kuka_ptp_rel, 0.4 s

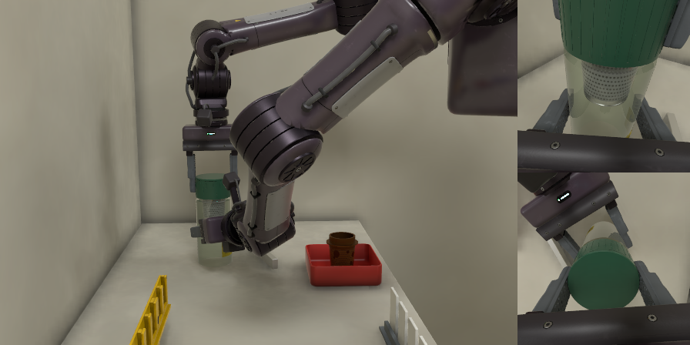R joints 90 -4 -113 36 -76 18 12, 620 -47 159, 0 0 -100, 86 51 0, 69. L joints 48 20 -100 67 29 -13 -114, 624 -49 67, 79 -54 -27, -57 -82 0, 68. Torso joints 810. Base. Camera -86 1004 414, 49 -85 -18, -87 -49 -1

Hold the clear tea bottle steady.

R: PTP_REL {A1 0.98, A2 0.24, A3 -0.95, A4 1.24, A5 -0.04, A6 1.19, A7 47.67}
R: GRIP(59.2)
L: PTP_REL {A1 0.49, A2 0.64, A3 0.10, A4 1.37, A5 -0.34, A6 -0.67, A7 -0.14}
L: GRIP(58.5)
SET_torso({t1 -5.5})
